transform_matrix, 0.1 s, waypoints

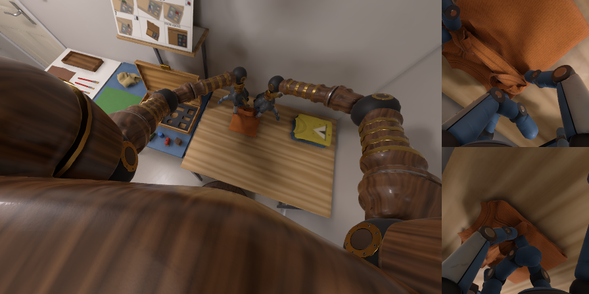R 730 -47 58, 1 10 -99, -100 2 -1, 1, tips 0 -8 178, 140 0 161, 0 12 179, 26 0 113. L 731 98 56, 0 -9 -100, -100 1 0, 48, tips 0 36 179, -26 0 114, 0 -31 179, -141 0 161. Base. Head 18 69. Camera 93 18 933, 34 11 -93, 31 -95 0
right matrix: -0.017 -1.000 0.009 0.730 -0.994 0.018 0.105 -0.047 -0.105 -0.007 -0.994 0.058; gripper: 0.001; thumb: 0.000 -0.008 0.178; index: 0.140 0.000 0.161; middle: 0.000 0.012 0.179; ring: 0.026 0.000 0.113
left matrix: -0.012 -1.000 -0.001 0.731 -0.996 0.012 -0.086 0.098 0.086 0.000 -0.996 0.056; gripper: 0.048; thumb: 0.000 0.036 0.179; index: -0.026 0.000 0.114; middle: 0.000 -0.031 0.179; ring: -0.141 0.000 0.161
base: 0.000 0.000 0.000
head: 0.313 1.199

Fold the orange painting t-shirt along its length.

right matrix: -0.019 -1.000 0.004 0.730 -0.995 0.019 0.103 -0.047 -0.103 -0.002 -0.995 0.058; gripper: 0.025; thumb: 0.000 -0.026 0.180; middle: 0.000 0.020 0.179; ring: 0.026 0.000 0.114
left matrix: -0.011 -1.000 0.000 0.731 -0.996 0.011 -0.089 0.098 0.089 -0.001 -0.996 0.056; gripper: 0.050; thumb: 0.000 0.038 0.179; index: -0.026 0.000 0.115; middle: 0.000 -0.031 0.180
head: 0.313 1.181
